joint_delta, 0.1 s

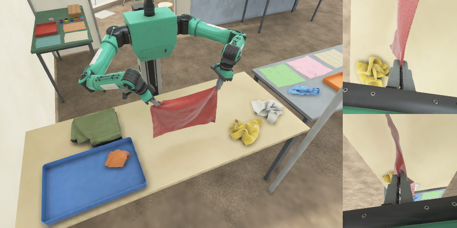R joints 75 35 -52 82 95 -95 135, 681 -170 1143, 0 50 -87, -100 1 0, 4. L joints 88 35 -72 80 93 -99 -44, 681 194 1140, -1 -19 -98, -100 0 1, 3. Torso joints 689. Base. Camera 1454 -362 1870, -66 23 -72, 35 94 -2

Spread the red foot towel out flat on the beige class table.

R500499499495501498494496 L502499498500495498495498 B500500500
